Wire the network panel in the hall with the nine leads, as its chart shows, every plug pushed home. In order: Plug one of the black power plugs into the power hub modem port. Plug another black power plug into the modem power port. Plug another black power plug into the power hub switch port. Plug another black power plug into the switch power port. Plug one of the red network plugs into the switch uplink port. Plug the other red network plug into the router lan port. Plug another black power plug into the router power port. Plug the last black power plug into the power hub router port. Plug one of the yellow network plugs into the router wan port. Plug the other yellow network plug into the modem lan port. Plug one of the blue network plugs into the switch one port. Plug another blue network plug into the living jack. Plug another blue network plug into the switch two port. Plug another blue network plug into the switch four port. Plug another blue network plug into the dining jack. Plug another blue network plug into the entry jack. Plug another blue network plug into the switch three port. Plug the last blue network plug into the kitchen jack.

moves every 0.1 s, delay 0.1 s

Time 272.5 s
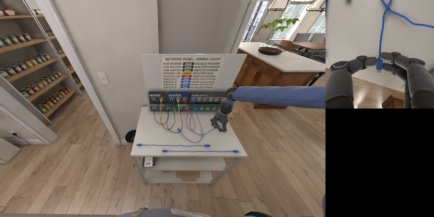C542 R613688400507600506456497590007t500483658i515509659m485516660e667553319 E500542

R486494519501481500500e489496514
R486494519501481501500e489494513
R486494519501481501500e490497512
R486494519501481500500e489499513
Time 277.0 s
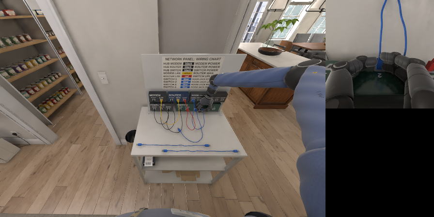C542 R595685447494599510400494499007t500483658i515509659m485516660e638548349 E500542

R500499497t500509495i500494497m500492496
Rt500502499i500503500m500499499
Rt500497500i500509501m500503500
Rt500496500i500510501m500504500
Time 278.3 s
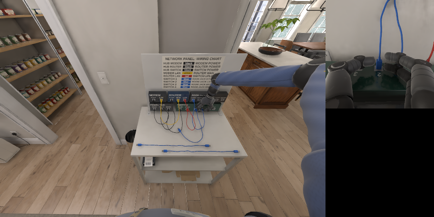C542 R595681441494599510400494500021t500477659i515521660m485522661e642545344 E500542

R497494467499516499500e518502485
R497498466499519500500e517506486
R497501467499519500500m500499500e515506487
R497503466499519499500e512506489
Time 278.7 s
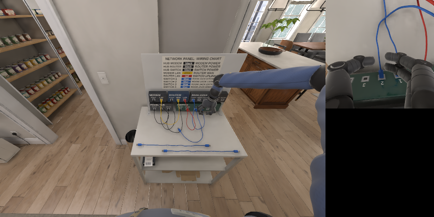C542 R594679426497599511403495525023t500477659i515521660m485522661e652544335 E500542

R497501467499519499500e512506489
R497500467499519499500e512506489
R497501466499519500500e510506490
R497502466499519500500
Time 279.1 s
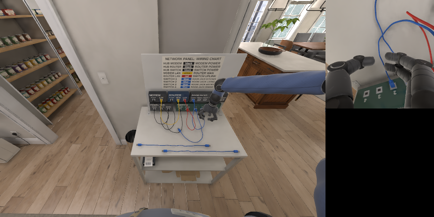C542 R594680413501599510413496549022t500476659i515521660m485521661e656546331 E500542

R498501467499518499500
R497501467498519499500
R497501467498519500500
R497501467499519500500e508504491
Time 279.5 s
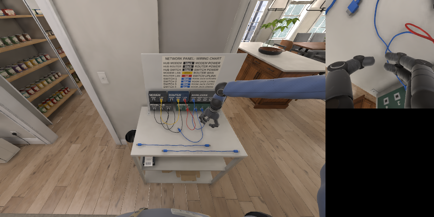C542 R593681398505600508433497574022t500476659i515522660m485521661e662548326 E500542

R497502466499519499500e506503493
R497501468499519499500e506505493
R497501467499519500500e507507491
R498501467499519500500e508505491
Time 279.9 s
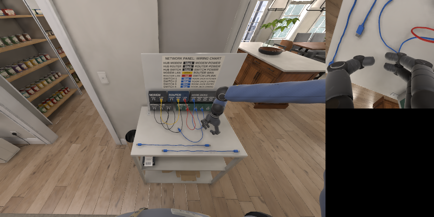C542 R592681385507600506453498588022t500476659i515522660m485521661e664548323 E500542

R498502467498518500500
R497503467498518500500
R497507468499518500500
R497509476499514500500
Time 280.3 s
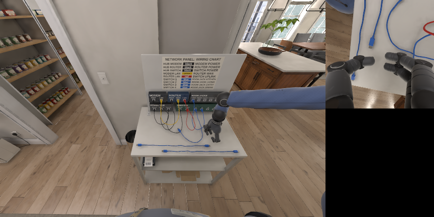C542 R592684371508600502480499598022t500476659i515522660m485521661e667552319 E500542

R499512484499509500500
R499509491
R499503497500501500500
hold
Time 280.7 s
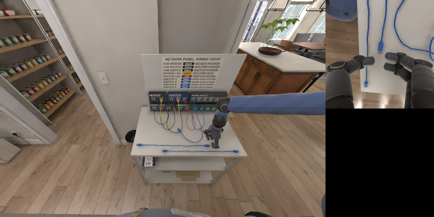C542 R591689364508600500495500600022t500476659i515522660m485521661e668555318 E500542

R499498499
Re500497500
R499498499
R496501499
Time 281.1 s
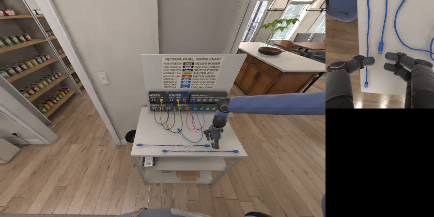C542 R591688364508600500495500600022t500476659i515522660m485521661e668554318 E500542

R492506499
R488512499
R486516499
R487517498
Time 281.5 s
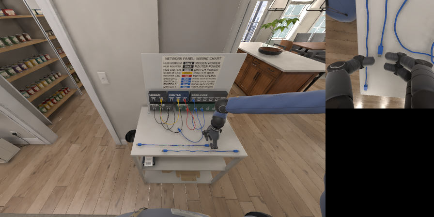C542 R588692364508600500495500600022t500476659i515522660m485521661e665557322 E500542

R490516498
R494514498
R498512499
R499510499
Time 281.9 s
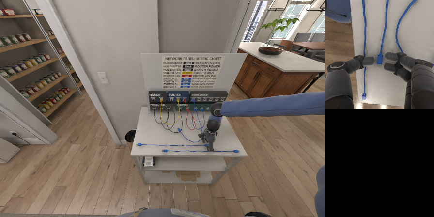C542 R585700364508600500495500600022t500476659i515522660m485521661e663561325 E500542

R499509499e498505501
R499506499e499501501
Re501501499
hold
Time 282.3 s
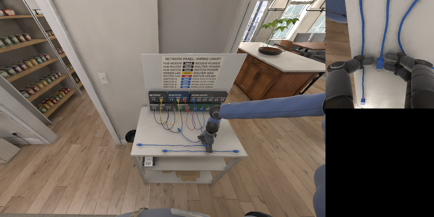C542 R584704364508600500495500600022t500476659i515521660m485521661e662562326 E500542

hold
Ri500501501
Rt500505500i500496501m500494500
hold
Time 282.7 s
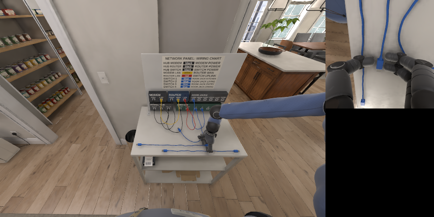C542 R585703364508600500495500600020t500477659i515521660m485520661e662562326 E500542

Rt500505500i500496501m500494500
Rt500504499i500495500m500494499
Rt500498499i500495500m500499499
Ri500495500
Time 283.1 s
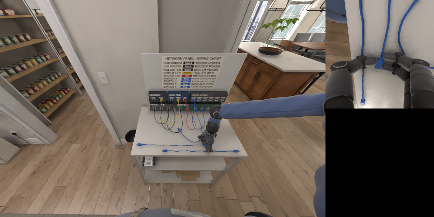C542 R585703364508600500495500600011t500481659i515515660m485515661e662562326 E500542

R499500499t500498500i500495500
Ri500496501
Ri500496501
Ri500496501
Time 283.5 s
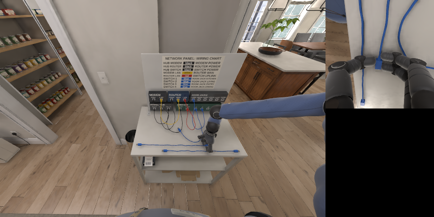C542 R585703364508600500495500600011t500479659i515510660m485515660e662562326 E500542

Rt500502500i500500501
Rt500505498i500499499m500498499
Rt500507497i500497498m500496498
Rt500508497i500496498m500494498
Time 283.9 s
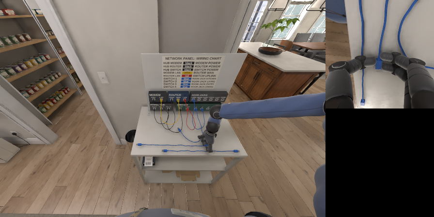C542 R585703364508600500495500600009t500481658i515510659m485515660e662562326 E500542

R499499499
hold
Ri500495498
hold
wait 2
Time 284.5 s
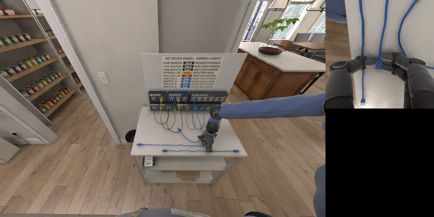C542 R585703364508600500495500600008t500482658i515510660m485515660e662562326 E500542

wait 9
R499495499
R501491499t500510495i500492496m500491496
R511489499500498500500t500513493i500489494m500489494
R523489498500495500500m500488494
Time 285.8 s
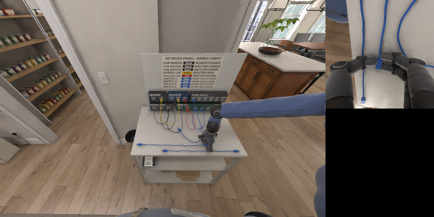C542 R587701364508600500494500600007t500482658i515510660m485515660e664560323 E500542

R532487498500490500500t500513493
R536486499500486500500e523489469
R538485501500483499500e522489469
R537485502501482499500e522491468
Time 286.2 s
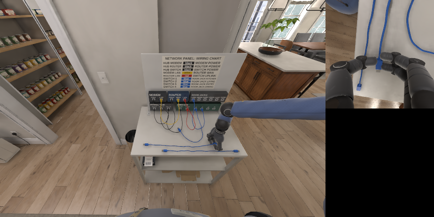C542 R600696364507600502478500598007t500482658i515509660m485515660e671557314 E500542

R536486503501482499500e520493468
R536485506500482499500e517494469
R533485512500483500500e513494475
R528487518500483500500e507494486
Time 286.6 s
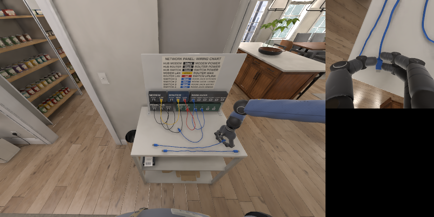C542 R617690368507600505450499586007t500482658i515509660m485515660e680553298 E500542

R517489528501482499500e500496500
R506490537501482499500e492494515
R500492540500482499500
R500492540500482500500
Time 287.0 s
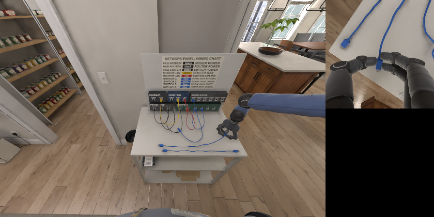C542 R622685382506600507428499570007t500482658i515509660m485515660e678549303 E500542

R501492539501483500500
R501492538501483500500e488495520
R500492538501482500500e486494522
R500492539501482500500e486495521
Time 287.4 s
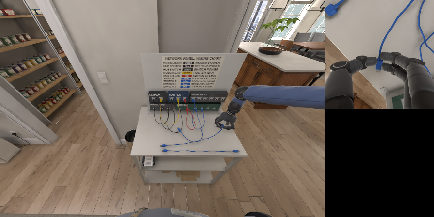C542 R623684400503600508412499548007t500482658i515509660m485515660e672548311 E500542

R501493539501482500500e485497521
R501492540501482500500e484497522
R501494540501483500500e481498525
R500498538501483500500e480499525
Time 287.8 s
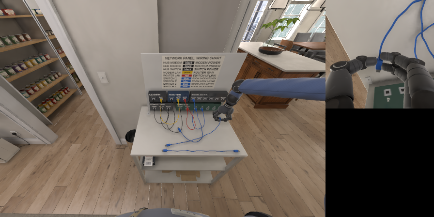C542 R624681415500600509403498526007t500482658i515509660m485515660e667546318 E500542

R500502537501483500500
R500503536501484500500
R499503530501488500500
R499503522501493499500
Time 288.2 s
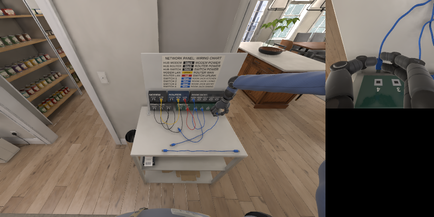C542 R624682431497600509400497501007t500482658i515509660m485515660e658546329 E500542

R500500511
R499498503
R499498498501500500500
R499498498501500500500
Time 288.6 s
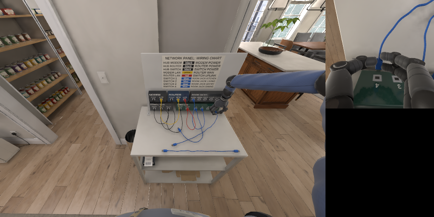C542 R624683436498600510400498497007t500482658i515509660m485515660e654547333 E500542

hold
R499499500
R499499506499500500500
R499499511498500500500
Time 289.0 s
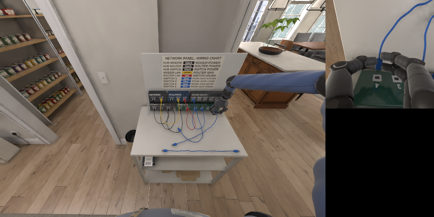C542 R624683437497600509400498497007t500482658i515509660m485515660e653547335 E500542

R499498512498500500500e486512514
R498498510e491513510
R500499508e493511508
R500499507
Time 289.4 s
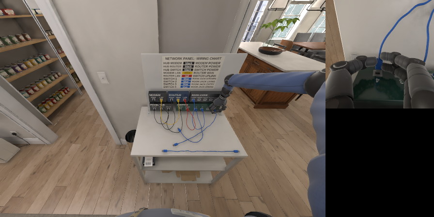C542 R624684441497600507400497498007t500482658i515509660m485515660e650550337 E500542

hold
R498497503
hold
hold
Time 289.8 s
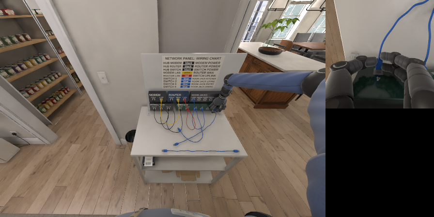C542 R625684443497600508400497498007t500482658i515509660m485514660e649551339 E500542

hold
R499498503
R499498505501500500500
R498498507
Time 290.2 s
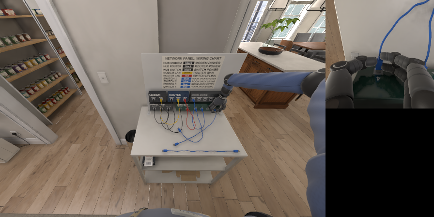C542 R625684444497600508400497498007t500482658i515509660m485514660e649551339 E500542

R498498507
R498498508501500500500
R498498509
R499498510501500500500
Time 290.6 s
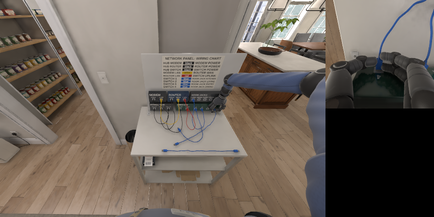C542 R625684445497600509400497498007t500482658i515509659m485515660e648552340 E500542

R498499511
hold
hold
R499499507
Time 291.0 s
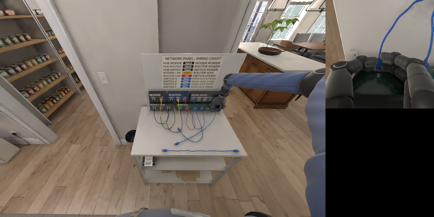C542 R625684447497599510400497498007t500482658i515509659m485515660e648552341 E500542

hold
R499498504
R499498499
R499499497t500512493i500491495m500490495
Rt500506496i500499498m500496497
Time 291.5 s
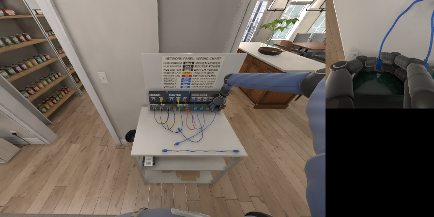C542 R625684445497599510400497498007t500482658i515509659m485515660e649552339 E500542

Rt500499499i500507500m500502499
Rt500497500i500510501m500505500
Rt500497501i500510502
R498498498t500497501i500506501m500504501
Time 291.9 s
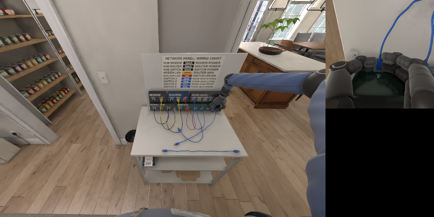C542 R625684445497599510400497498014t500480658i515516659m485518659e649552339 E500542

Ri500502500m500501501
Rt500500501
R499494497t500501500i500499500
R499488494t500501500
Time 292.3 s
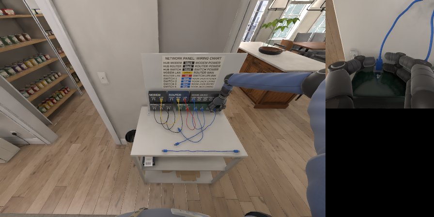C542 R625684444497599510400497498019t500479659i515520660m485520660e649551338 E500542

R497485487500499500500t500498500i500502500m500502500
R493486479500498500500
R485490472500494500500t500498500e512492488
R475493469500487500500
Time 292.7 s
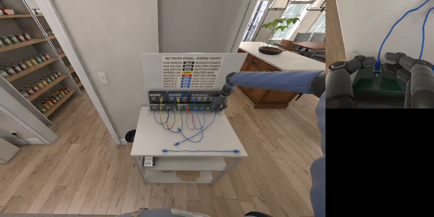C542 R622679438497599510400497495021t500477659i515521660m485521660e655547332 E500542

R467496469500483500500
R462498471499482500500
R462495474499482500500
R461493474499482500500e496491503
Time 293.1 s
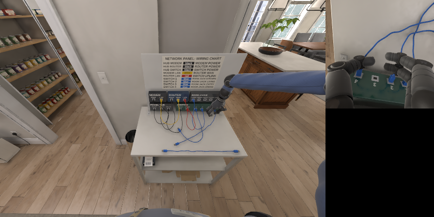C542 R608678426495599509404498471022t500477659i515522660m485522660e657545330 E500542

R462490474499482500500e496490503
R462487476499482500500e495492504
R462485477499482500500e494492505
R461484477499482500500e494491505
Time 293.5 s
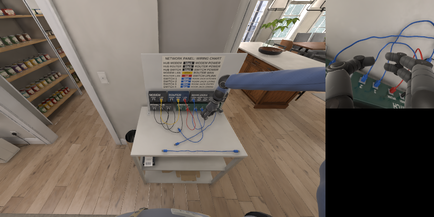C542 R592674415494600507416499446022t500477659i515522660m485522660e656539331 E500542

R461482477499482500500e493491506
R461482477499482500500e490490508
R462482478499482500500e490490508
R462481478499482500500e488489509
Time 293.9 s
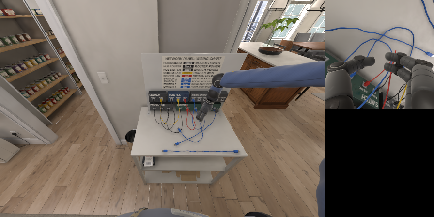C542 R576667406493600505434499425022t500477659i515522660m485522660e652534334 E500542

R462481478500482500500e489488508
R462482478500482500500e487488509
R462484477499482500500e485490511
R461486476499482500500e484492512
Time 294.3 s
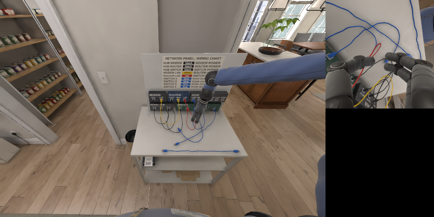C542 R560659396492600504457500410022t500477659i515522660m485522660e646528338 E500542

R462489476499482500500e484492512
R461493474500482500500e480493514
R462500473500482500500
R463508472499482500500
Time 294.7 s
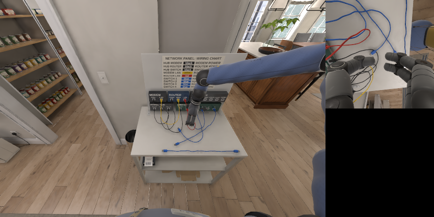C542 R544656386492600502482500402022t500477659i515522660m485522660e638525344 E500542

R467517473499482500500
R474525475500482500500
R480532477500482501500e484519514
R484536478500482501500e486521513
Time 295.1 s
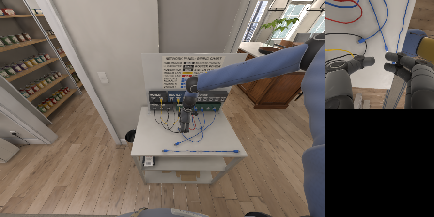C542 R531665375493600499510500400022t500477659i515522660m485522660e628530352 E500542

R486538480500483500500e487524513
R488537482501483500500e486526512
R490532486501486500500e490524509
R493525491500492500500e494520506
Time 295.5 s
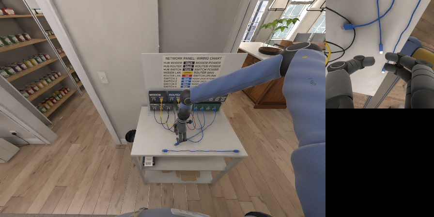C542 R526682367493600497535500406022t500477659i515522660m485522660e621540358 E500542

R496516495500497501500e496513503
R498506497500499501500e501505500
Re502501499
hold
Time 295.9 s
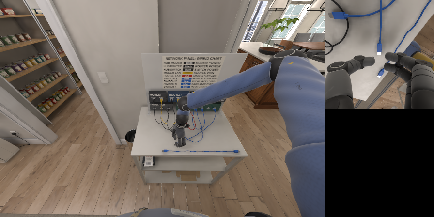C542 R525688365493600497540500408022t500477659i515522660m485522660e620542359 E500542

hold
R506508503500498499500e511518496
R512518507500496499500e518530493
R512524507500496500500e514530494
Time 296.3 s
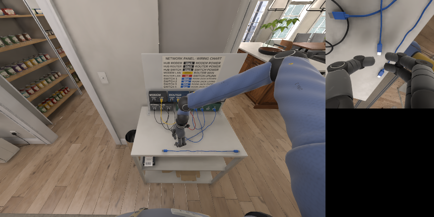C542 R526689366493600497541500409022t500477659i515522660m485522660e621545358 E500542

R509523505501497500500
R504518502
R500513499
R498510499
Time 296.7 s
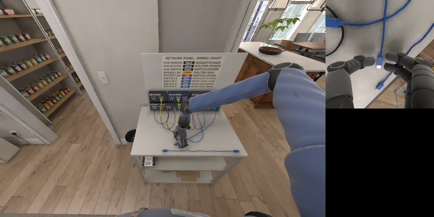C542 R530700369494600497545500411022t500477659i515522660m485522660e624555357 E500542

R499508499
R500504499
hold
hold
